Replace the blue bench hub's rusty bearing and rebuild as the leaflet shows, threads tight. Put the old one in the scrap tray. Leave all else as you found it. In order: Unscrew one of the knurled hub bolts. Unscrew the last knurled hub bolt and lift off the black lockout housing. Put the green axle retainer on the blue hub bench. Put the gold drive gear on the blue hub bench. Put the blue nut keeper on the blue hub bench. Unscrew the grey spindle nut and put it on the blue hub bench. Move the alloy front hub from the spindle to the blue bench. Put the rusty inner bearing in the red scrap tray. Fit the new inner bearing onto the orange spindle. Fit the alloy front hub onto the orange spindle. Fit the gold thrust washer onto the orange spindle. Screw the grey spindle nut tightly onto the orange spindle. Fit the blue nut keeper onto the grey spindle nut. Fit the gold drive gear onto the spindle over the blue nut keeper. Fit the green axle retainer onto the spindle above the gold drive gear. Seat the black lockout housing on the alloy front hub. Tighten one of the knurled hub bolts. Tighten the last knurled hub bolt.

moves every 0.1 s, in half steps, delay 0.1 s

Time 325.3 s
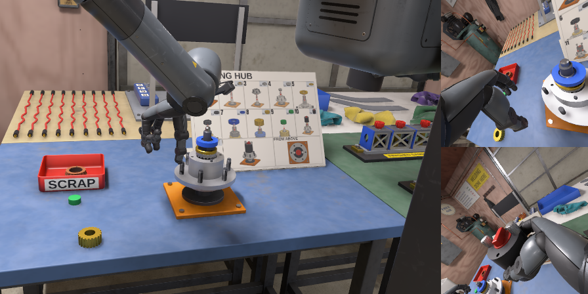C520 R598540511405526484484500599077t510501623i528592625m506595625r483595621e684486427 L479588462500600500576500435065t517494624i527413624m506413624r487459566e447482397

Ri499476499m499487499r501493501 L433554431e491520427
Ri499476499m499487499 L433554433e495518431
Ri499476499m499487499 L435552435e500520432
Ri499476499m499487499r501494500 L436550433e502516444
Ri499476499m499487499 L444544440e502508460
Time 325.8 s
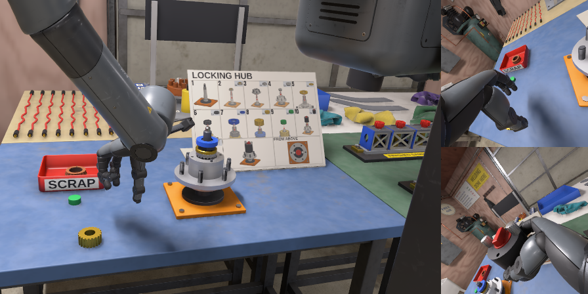C520 R598540511405526484484500599077t510501623i528592625m506595625r483595621e684486427 L461603444500600500576500435065t517494624i527413624m506413624r487459566e445489377

Ri499476499m499487499 L452536452e503510474
Rt508542495i499476499m499487499 L464528465e503508484
Ri499476499m499487499r501493501 L478518476
Ri499476499m499487499 L489508488
Rt508542496i499476499m499487499
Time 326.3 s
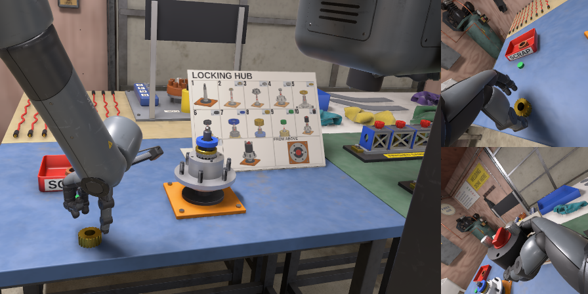C520 R598540511405526484484500599077t510501623i528592625m506595625r483595621e684486427 L450612432500600500576500435065t517494624i527413624m506413624r487459566e446491370

Ri499476499m499487499r501494500
Ri499476499m499487499
Ri499476499m499487499
Ri499476499m499487499
Ri499476499m499487499r501493501 L498502499i500501500
Ri499476499m499487499 L498510499t500496500i500503500m500502500
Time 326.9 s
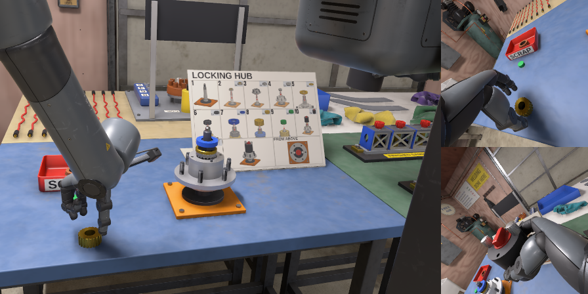C520 R598540511405526484484500599077t509501623i528592625m506595625r483595621e684486427 L449613431500600500576500435065t517494624i527413624m506413624r487459566e446491370

Ri499476499m499487499 L498520499t500498500i500501500m500501500e504520498
Ri499476499m499487499r501494501 L498532499t500496500i500502500m500502500e508534496
Ri499476499m499487499 L500540497t500501500i500499500m500500501
Ri499476499m499487499 L500532497t500501500m500500501
Ri499476499m499487499 L500520497i500499500m500499500
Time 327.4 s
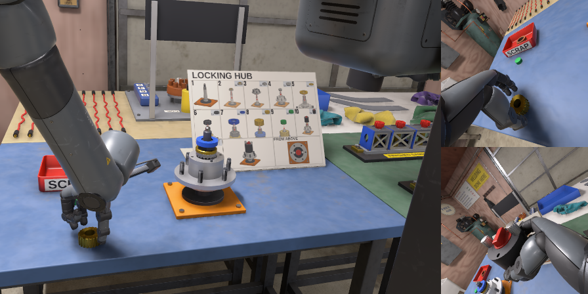C520 R598540511405526484484500599077t509501623i528592625m506595625r483596621e684486427 L449619432500600500576500435060t517491624i527415624m506414625r487459566e447497370

Ri499476499m499487499 Lm500500499
Ri499476499m499487499r501495500 L501502498
Ri499476499m499487499
Ri499476499m499487499
Rt509542496i499476499m499487499r501494500 Lt500497500i500504500m500503500
